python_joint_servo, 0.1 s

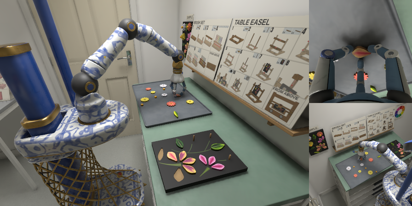R joints -35 47 -22 83 20 55 73, 563 195 27, -1 1 -100, 40 -91 -1, 42, tips 0 -29 147, 25 15 147, -25 15 147. Torso joints 528. Base. Camera 260 -673 470, 14 86 -49, 98 -20 -6
arm.servo_j([-0.612, 0.824, -0.386, 1.446, 0.358, 0.952, 1.282])
arm.gripper.move(0.042)
arm.move_thumb(0.000, -0.029, 0.147)
arm.move_index(0.025, 0.015, 0.147)
arm.move_middle(-0.025, 0.015, 0.147)
torso.move(0.528)
base.move(0.000, 0.000, 0.000)

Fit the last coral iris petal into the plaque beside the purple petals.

arm.servo_j([-0.611, 0.834, -0.382, 1.450, 0.361, 0.936, 1.280])
arm.gripper.move(0.043)
arm.move_thumb(0.000, -0.030, 0.147)
arm.move_middle(-0.025, 0.014, 0.147)
